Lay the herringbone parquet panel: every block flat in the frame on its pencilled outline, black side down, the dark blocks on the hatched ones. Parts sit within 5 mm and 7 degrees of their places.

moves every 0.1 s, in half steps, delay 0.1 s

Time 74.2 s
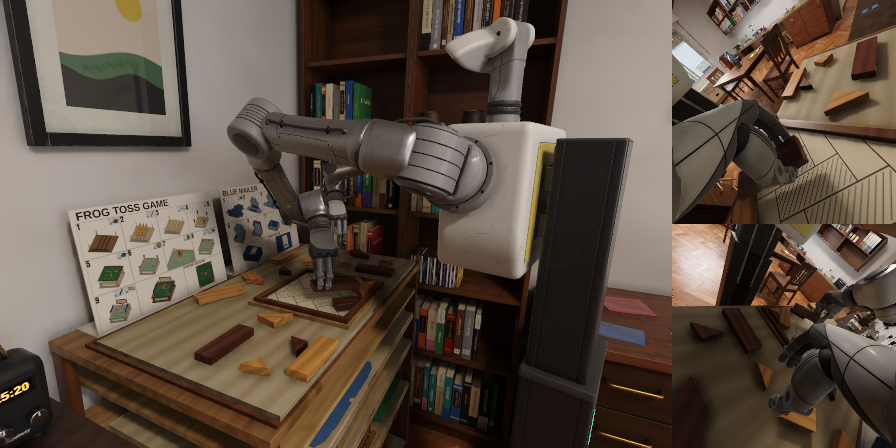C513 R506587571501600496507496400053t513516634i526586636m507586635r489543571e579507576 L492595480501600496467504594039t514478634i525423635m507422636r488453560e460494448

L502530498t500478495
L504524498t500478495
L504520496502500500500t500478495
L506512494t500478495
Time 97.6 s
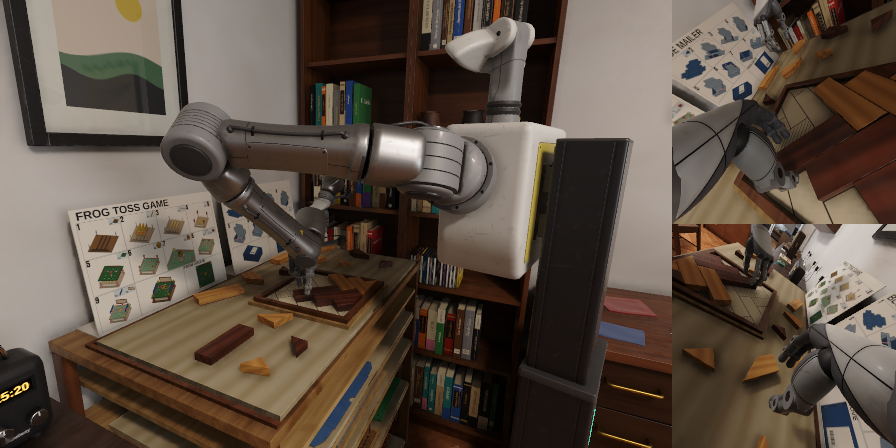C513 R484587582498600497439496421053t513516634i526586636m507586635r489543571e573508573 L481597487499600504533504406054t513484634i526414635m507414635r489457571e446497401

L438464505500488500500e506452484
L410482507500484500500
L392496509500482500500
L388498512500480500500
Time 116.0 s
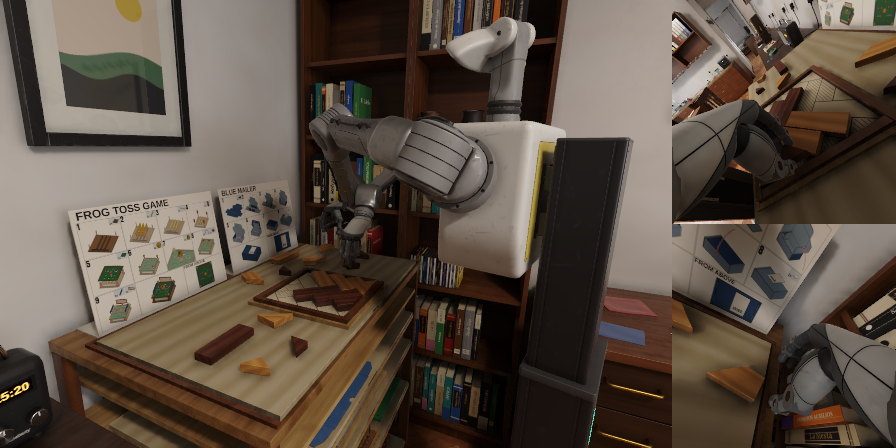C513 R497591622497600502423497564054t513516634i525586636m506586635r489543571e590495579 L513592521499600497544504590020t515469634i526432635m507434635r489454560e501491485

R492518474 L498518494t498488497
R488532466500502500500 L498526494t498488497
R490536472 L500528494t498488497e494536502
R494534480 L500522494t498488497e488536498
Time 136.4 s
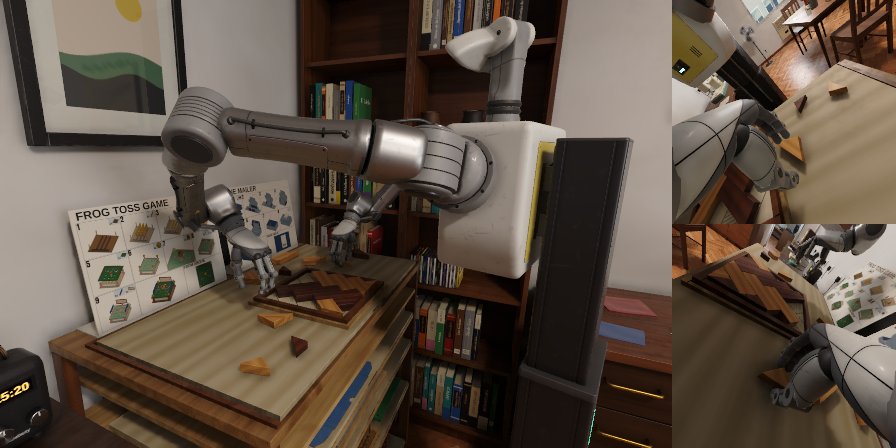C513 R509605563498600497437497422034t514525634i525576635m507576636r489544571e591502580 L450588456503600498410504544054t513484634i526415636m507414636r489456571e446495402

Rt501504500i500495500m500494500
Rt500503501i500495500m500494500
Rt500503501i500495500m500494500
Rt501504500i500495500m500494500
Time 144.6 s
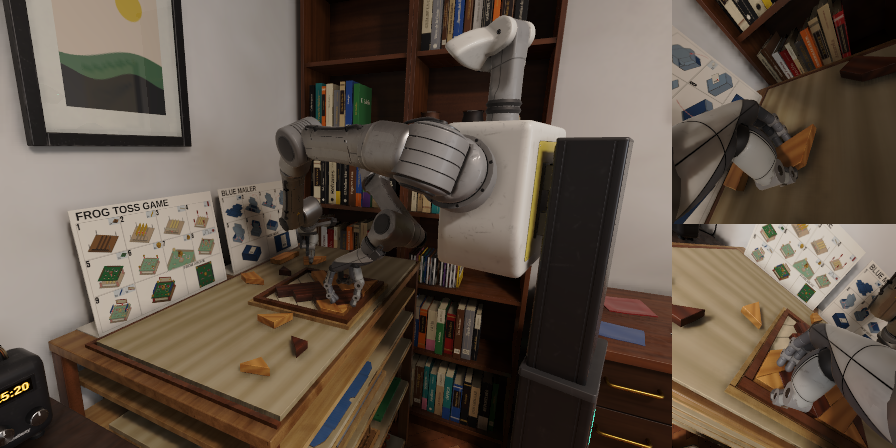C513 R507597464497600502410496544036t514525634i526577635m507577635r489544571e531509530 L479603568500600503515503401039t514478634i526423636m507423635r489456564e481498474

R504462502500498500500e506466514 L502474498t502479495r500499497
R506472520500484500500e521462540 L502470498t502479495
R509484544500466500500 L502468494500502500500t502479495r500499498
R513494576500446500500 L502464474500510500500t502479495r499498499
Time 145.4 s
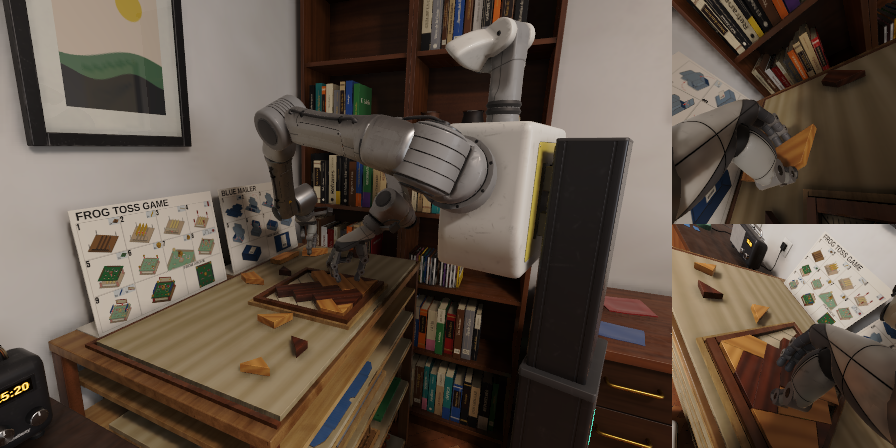C513 R512591490496600500403496477036t514525634i526577635m507577635r489543571e561490564 L480592551499600504490504401039t514478634i526423636m507423635r488453560e466489456

R519492608500420500500 L502498368498554498500t502479495
R519492608500420498500 L504498370498554498500t502479495
R519494610500420498500 L504500370498554498500t502479495
R521494610500420498500 L504502370498554498500t502479495
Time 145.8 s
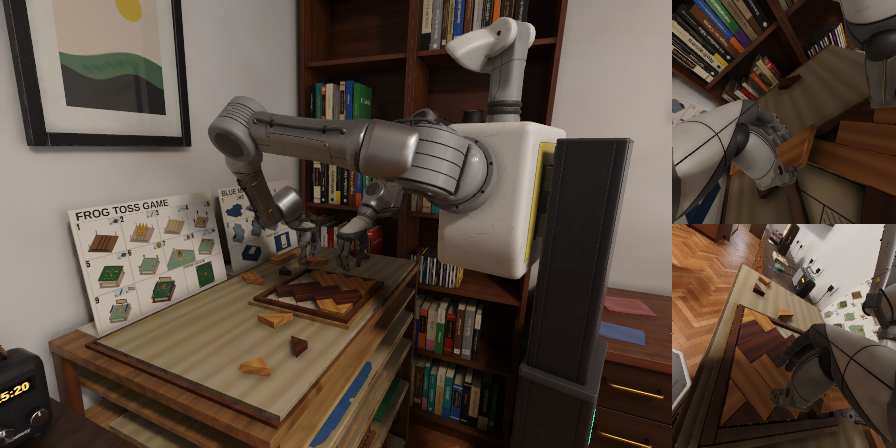C513 R516589513497600498433496426036t514525634i526577635m507577635r489543571e584484575 L480592523500600504452504412039t514478634i526423636m507423635r488453560e451495430

R519494610500420498500 L504502370498554498500t502479495
R517492608500422498500 L504500370498554498500t502479495
R517492604500424496500e484524500 L504500370496554498500t502479495
R513494584500436496500e478532500 L504500372496554498500t502479495
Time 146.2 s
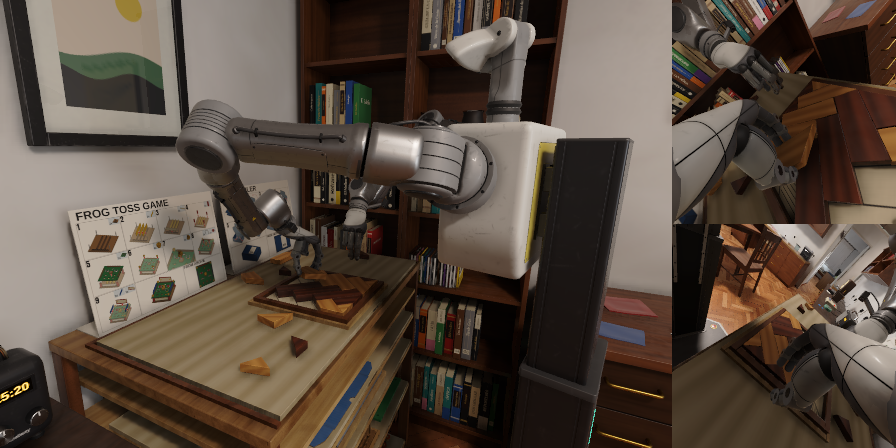C513 R519588533498600496478496402036t514525634i526577635m507577635r489543571e588485576 L481592499502600504425504434039t514478634i526423636m507423635r488453560e447498413

R511496562502454498500 L506500376498552498500t502479495
R506498532502476498500 L507500398498542498500t502479495
L505500424496532498500t502479495
R502500500 L503500458496518498500t502479495m499510497
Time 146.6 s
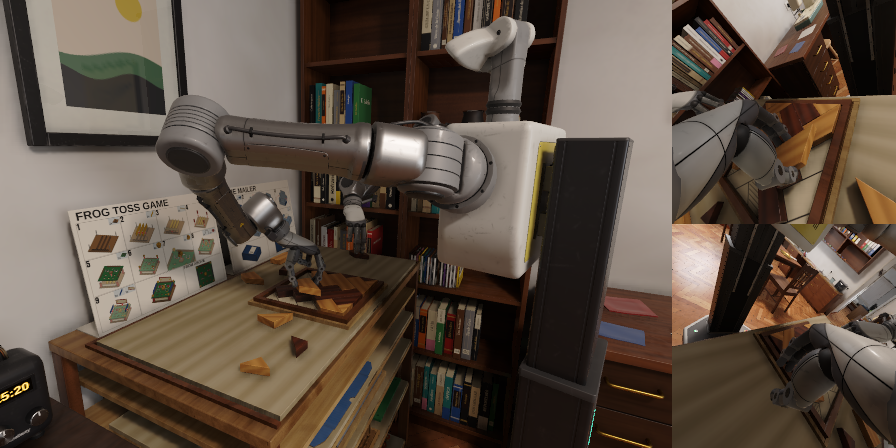C513 R521587544500600496507496400036t514525634i526577635m507577635r489543571e586489577 L482592476503600503407504463039t514478634i526423636m507423635r488453560e446498397

Lt502479495
Lt502479495
Lt502479495
L502500498t502479495
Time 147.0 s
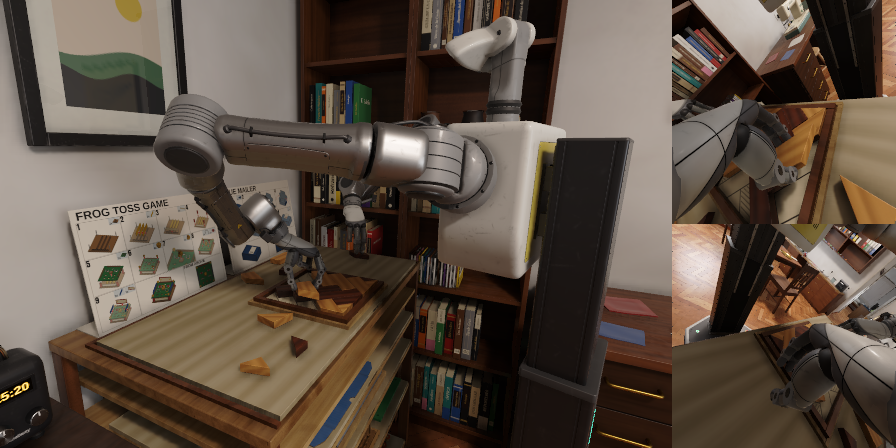C513 R521588544500600496506496400036t514525634i526577635m507577635r489543571e585489576 L482592473504600501405504468039t514478634i526423636m507423635r488453560e446498395

L502512498t502479495
L504524498t502479495
L504528500t502479495
L504524500t502479495
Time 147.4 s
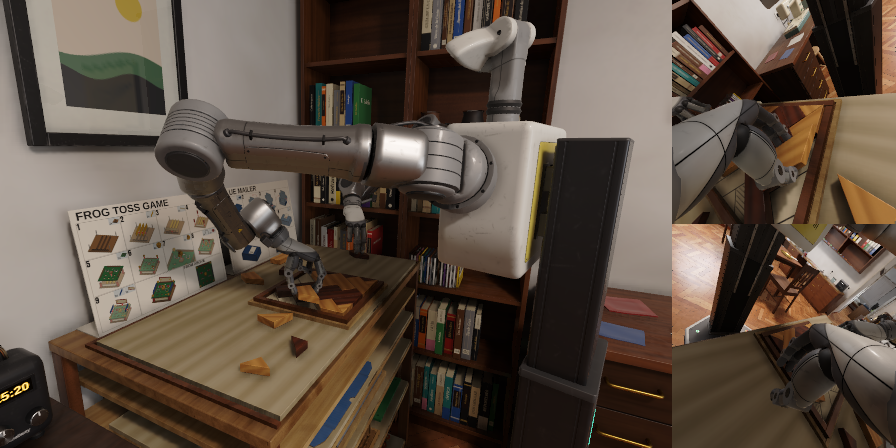C513 R521588544500600496506496400036t514525634i526577635m507577635r489543571e585489576 L482597473504600501406504468039t514478634i526423636m507423635r488453560e445501397

L504516502t502479495
L504506504t502479495
L506500506t502479495
L506498506t502479495
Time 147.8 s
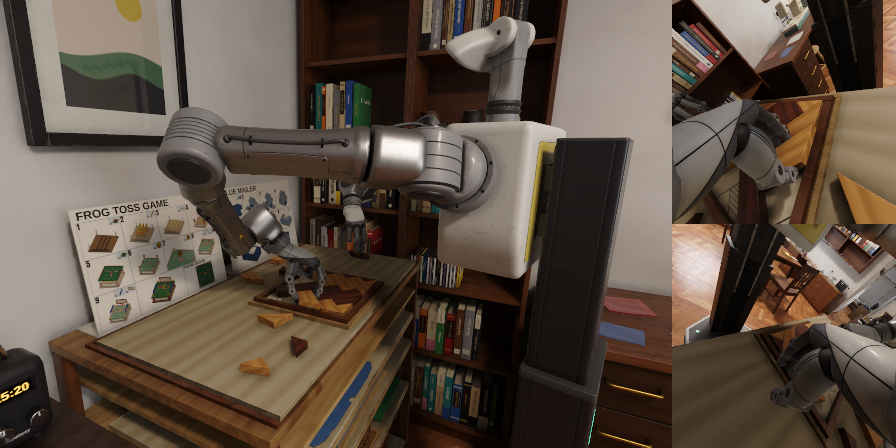C513 R521588544500600496506496400036t514525634i526577635m507577635r489544571e585489576 L483599473504600501405504468039t514478634i526423636m507423635r488453560e445503398

L504500506t502479495
Lt502479495
L502500500t502479495
Lt502479495
Lt502479495
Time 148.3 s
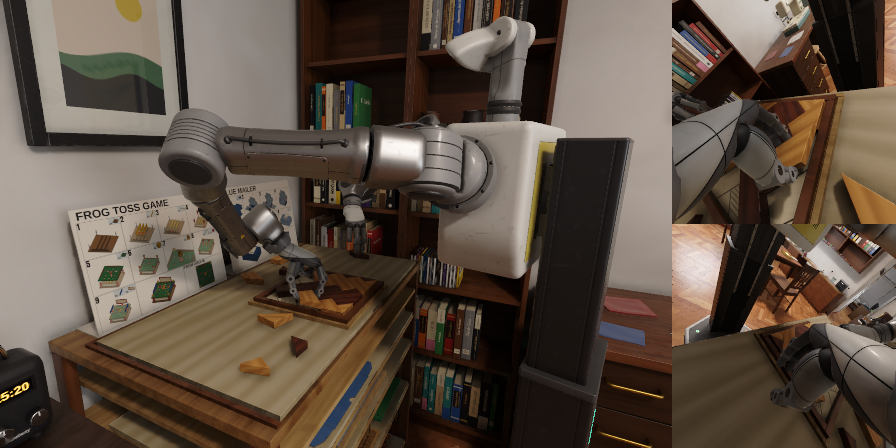C513 R521588544500600496506496400036t514525634i526577635m507577635r489544571e585489576 L483600475504600501405504468039t514478634i526423636m507423635r488453560e445503399

Lt502479495
Lt502479495
Lt502479495
Lt501484497i499508498m500508498
Lt500495499i500503499m500503499
Lt500501500i500499500m500499500
hold
Li500499500m500499500
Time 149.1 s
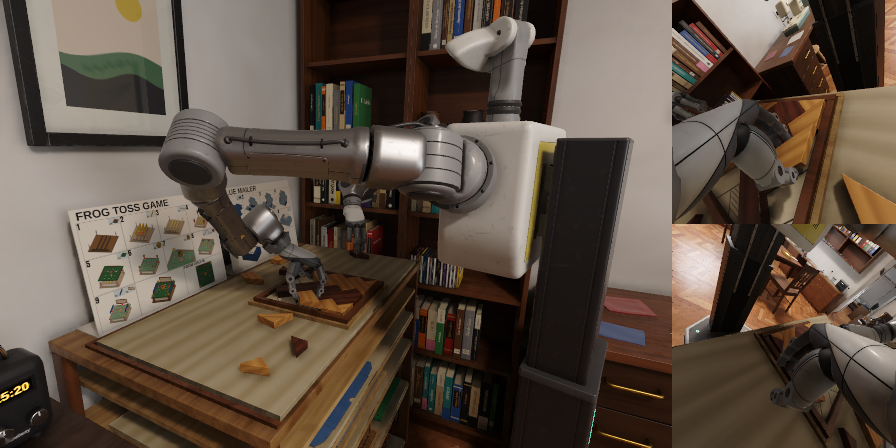C513 R521588544500600496506496400036t514525634i526577635m507577635r489544571e585489576 L483600475504600501405504468043t514480634i526421636m507421636r488453560e445503399

Lt500501500i500499500m500499500
Lt500502500i500497500m500497500
Lt499506500i500493500m500493500r500501503
Lt499504500r501503507
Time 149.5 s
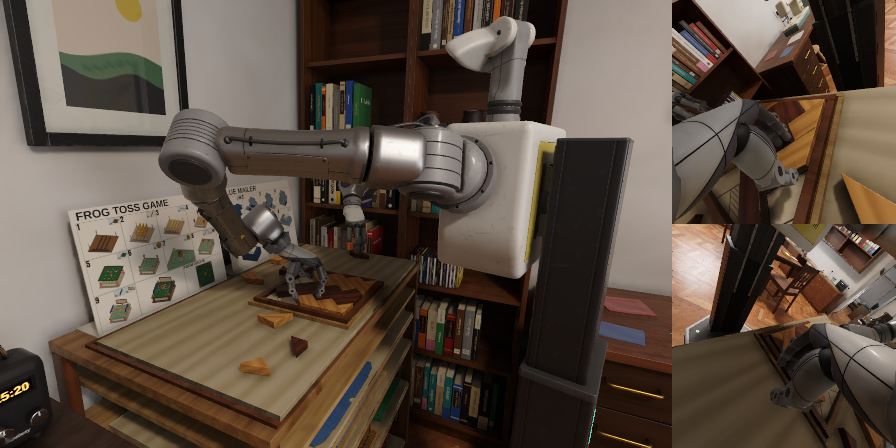C513 R521588544500600496506496400036t514525634i526577635m507577635r489544571e585489576 L483600475504600501406504468049t513482634i526418636m507418636r488453561e445503399

Lt500502500r501503507
Lm500499500r500502507
hold
R498498500 Lr500500503
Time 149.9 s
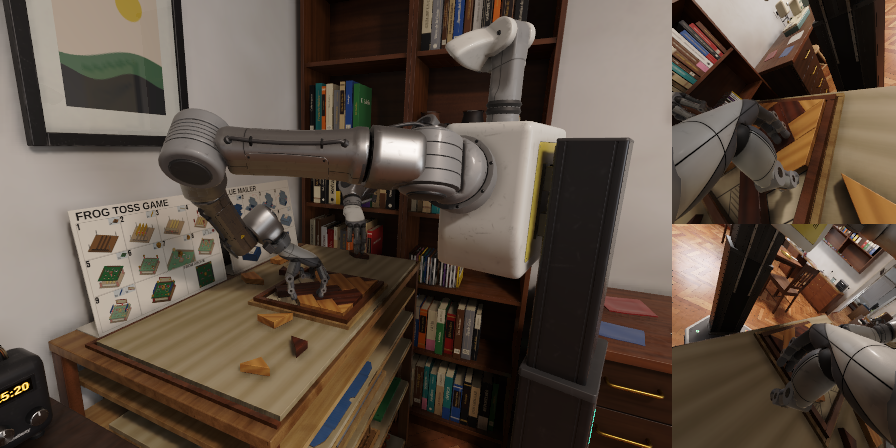C513 R521588544500600496506496400036t514525634i526577635m507577635r489543571e585489576 L483600475504600501405504468055t513484634i526414636m507414636r489457569e445503399

R476500500500510500500 L502488500
R448502499500524500500 L502474500
R414504497500538500500 L502464498i499500500
R390504499500548502500 L498462496500498500500
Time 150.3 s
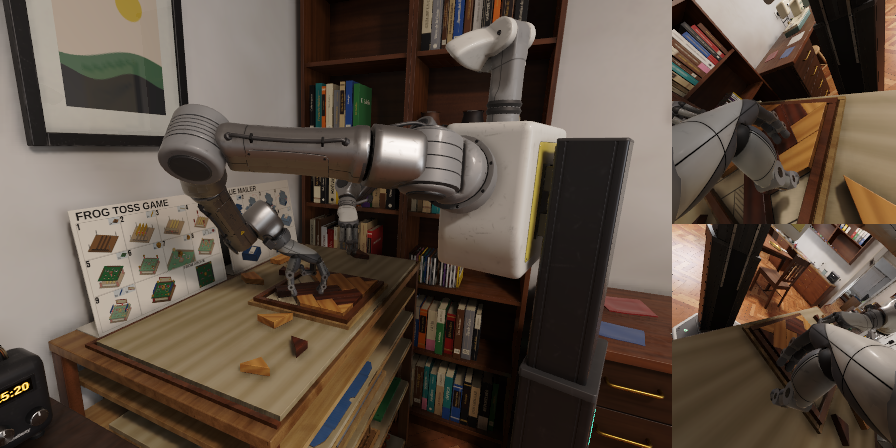C513 R513588545500600496494496400036t514525634i526577635m507577635r489543571e583491576 L483596475504600501405504468055t513484634i526414636m507414636r489456571e445502398

R380504500502552502500 L482474482500482500500
R378504500502554502500 L462486465500462500500
R378502498500554502500 L437490441500440500500
R376502498500554502500 L419488425500422500500
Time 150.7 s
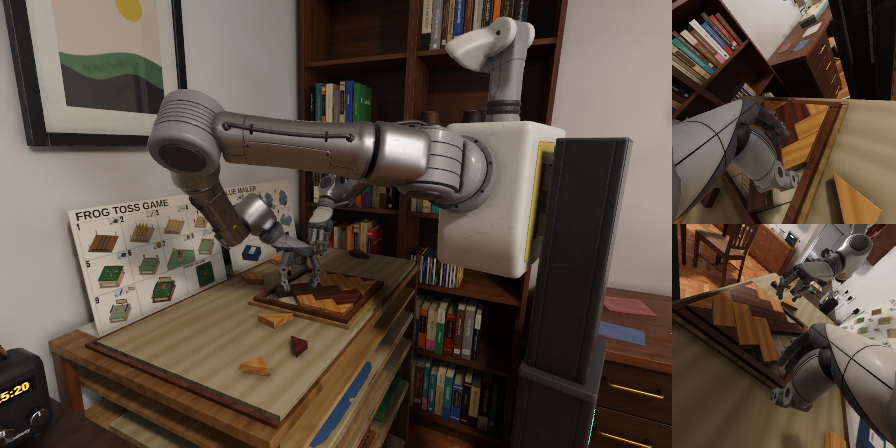C513 R483590545500600496453496412036t514525634i526577635m507577635r489543571e568498570 L474591468503600502418503443055t513484634i525414635m507414636r489456571e447496383

R378502498502554502500 L411488419500414500500
R382504500502554504500 L411488417500414500500
R404502501502544504500 L411488421500414502500
R432502503502532504500 L415488425500416502500
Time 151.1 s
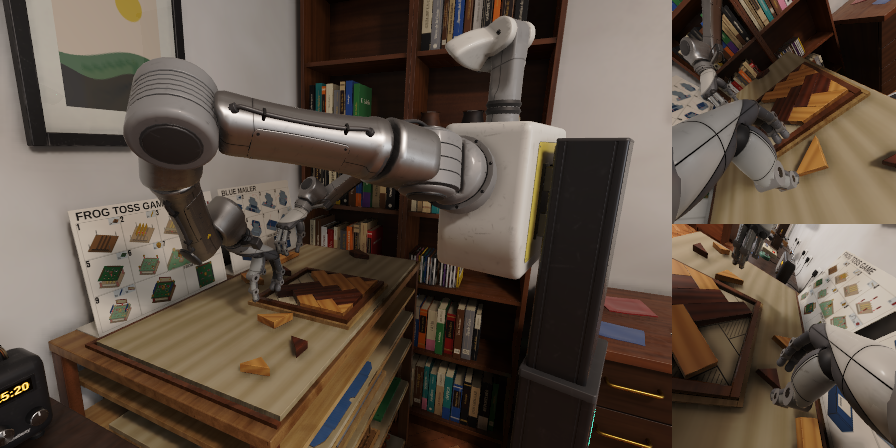C513 R461591545499600497426497433036t514525634i526577635m507577635r489544571e557502563 L457589452502600503461504408055t513484634i525414635m507414636r489456571e454493362

R466500502502516504500 L433490439500432502500
R492498500502506502500 L453492457500452502500
L476494480500476502500
L494496494
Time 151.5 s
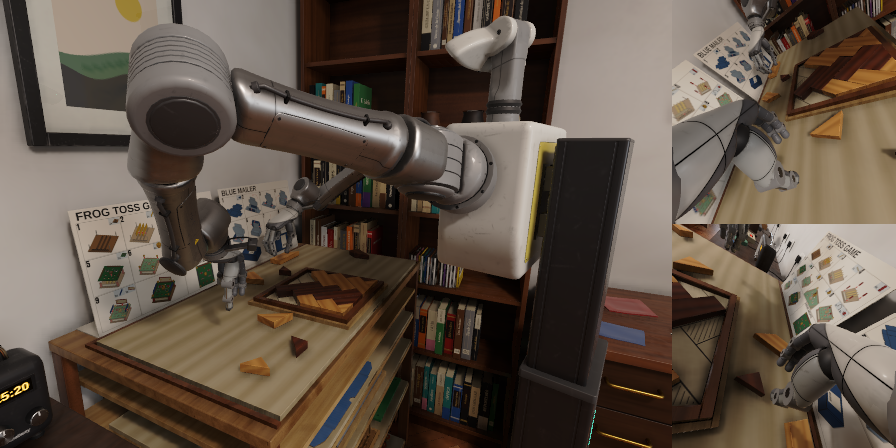C513 R454591545498600498419497441036t514525634i526577635m507577635r489544571e552504558 L443588440500600504506504400055t513484634i525414635m507414636r489456571e463488347

hold
R502498500 L502498502500500500500
hold
hold
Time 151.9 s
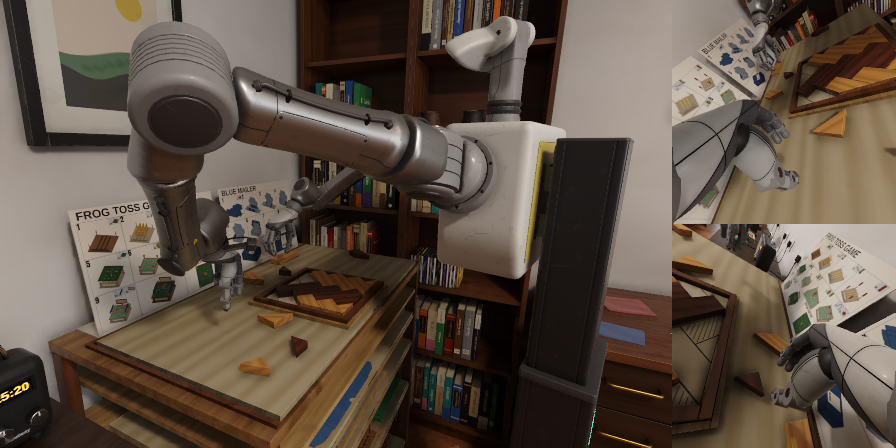C513 R454591545498600498419497441036t514525634i526577635m507577635r489544571e552504558 L442588440500600504507504400055t513484634i525414635m507414636r489456571e463488347

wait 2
R504498502 L504498502
R506498502 L506498504
R506498502
L504496500
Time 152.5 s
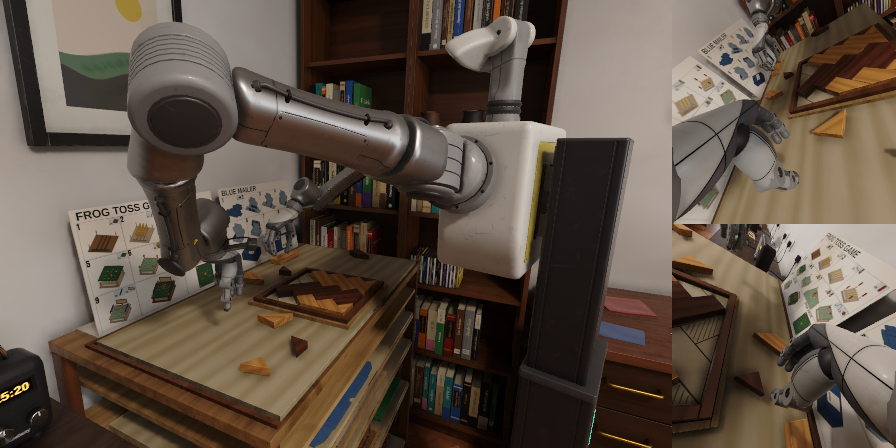C513 R454591545498600498419497441036t514525634i526577635m507577635r489544571e552504558 L443588441500600504507504400055t513484634i525414635m507414636r489456571e463488347

hold
hold
R514512486500502500500
R524528474500504502500
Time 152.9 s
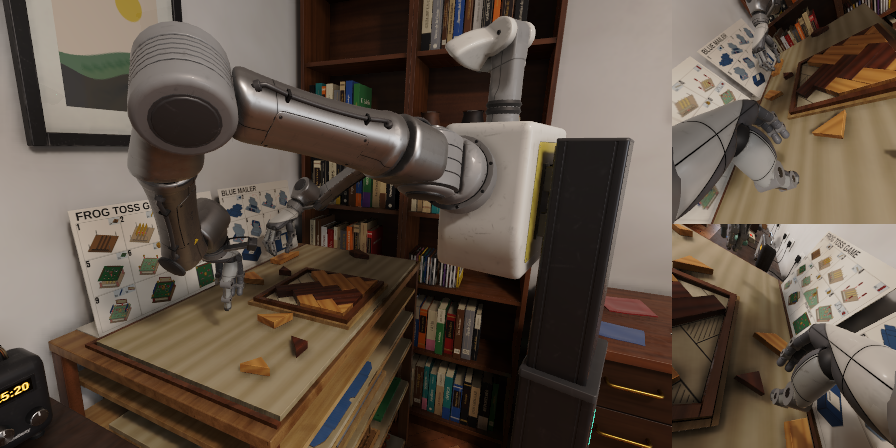C513 R454592545497600498419497441036t514525634i526577635m507577635r489544571e552504559 L443588441500600504507504400055t513484634i525414635m507414636r489456571e463488347

R524536474500504502500
R518536482500504500500
R512534492
R506532498
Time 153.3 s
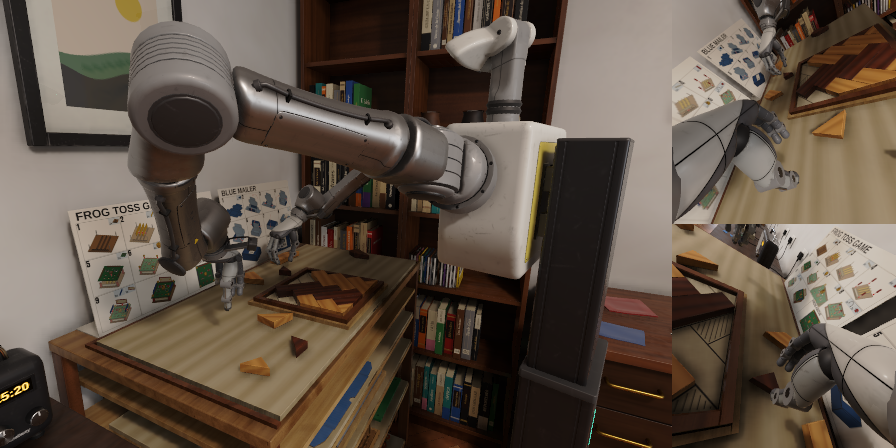C513 R458599540497600498417497444036t514525634i526577635m507577635r489544571e554507560 L443587441500600504507504400055t513484634i525414635m507414636r489456571e463488347

R502526500
R502518498
R504506500
hold
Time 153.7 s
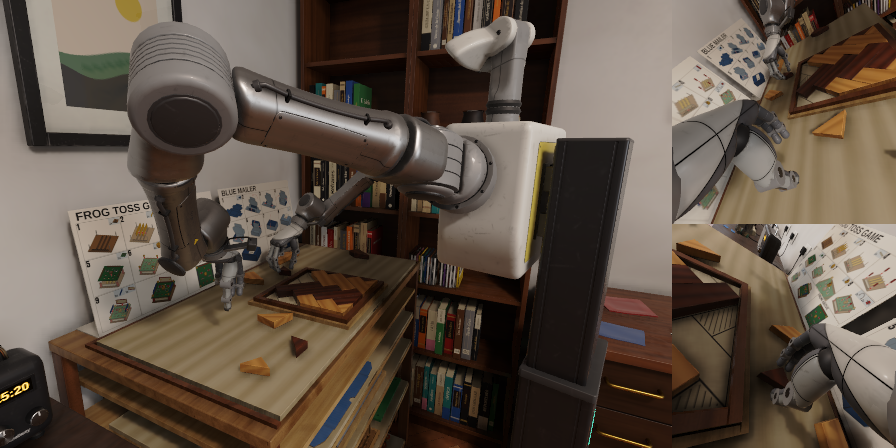C513 R458605540497600498417497444036t514525634i526577635m507577635r489544571e553511560 L443588441500600504507504400055t513484634i525414635m507414636r489456571e463488347

R504498500
hold
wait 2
Rt501504500i500497500m500496500
Rt501505500i500495500m500495500
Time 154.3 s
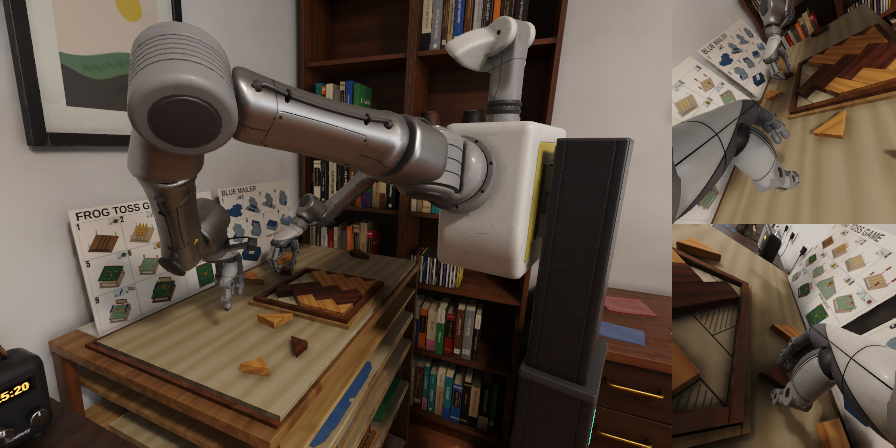C513 R458605540497600498417497444036t514525634i526577635m507577635r489544571e553511560 L443588441500600504507504400055t513484634i525414635m507414636r489456571e463488347

Rt501505500i500495500m500495500
Rt501504500i500495500m500495500
Rt501504500i500495500m500495500
Rt501504500i500495500m500495500
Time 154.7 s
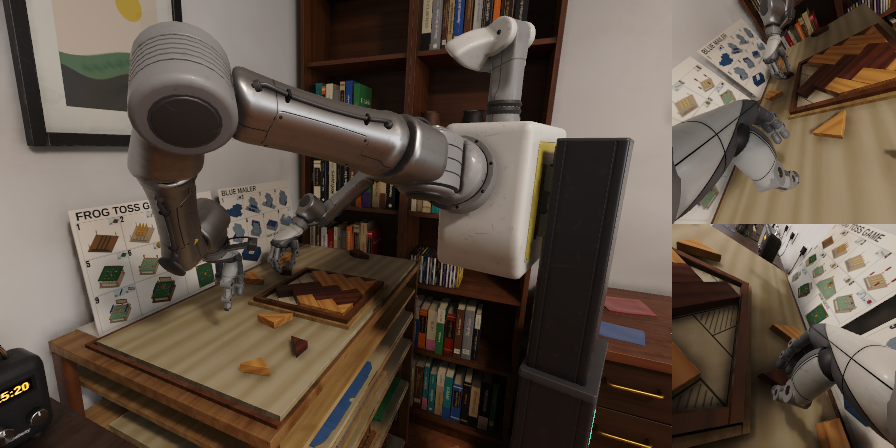C513 R458605540497600498417497444024t515530634i526571636m507570636r489544571e553511560 L443588441500600504507504400055t513484634i525414635m507414636r489456571e463488347

Rt500501500i500499500m500499500
Rt500505498i499498499m499498498r500500499
Rt501510497i499496498m499496498r500500497
Rt501513496i499494498m500494497
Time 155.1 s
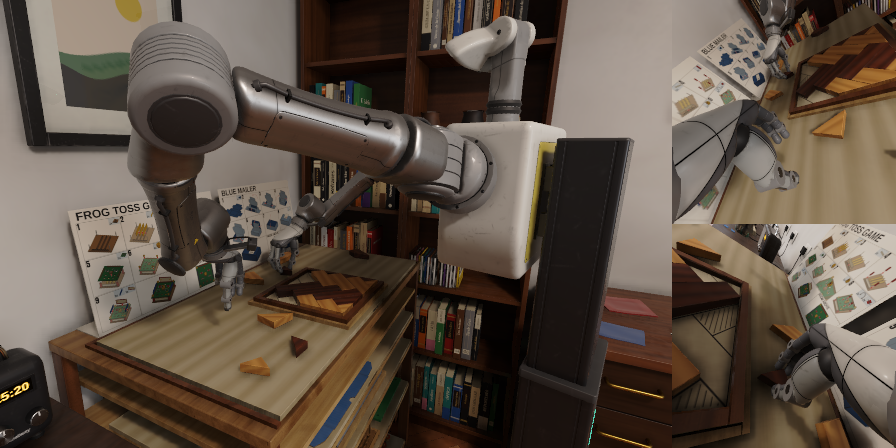C513 R458605540497600498417497444021t515531634i525569635m507569635r489544570e553511560 L443588441500600504507504400055t513484634i525414635m507414636r489456571e463488347

R504492500t501512497m500495498r500500497
R504480500t501511497i499494498m500495498r500500497
R502466500t500511497r500500497
R502458500t500511497r500500497
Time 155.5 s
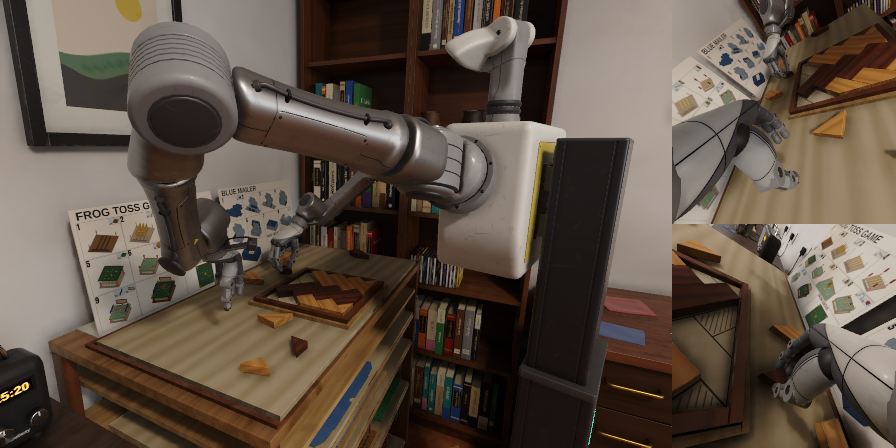C513 R458602540497600498417497444019t516533634i526569635m507568635r489544566e554508560 L443588441500600504507504400055t513484634i525414635m507414636r489456571e463488347

R514456496500496500500t500511497r500501497
R534456492500488500500t500511497r500501497
R558464485498480500500t500511497r500501497
R580482479498472500500t500511497r500501498
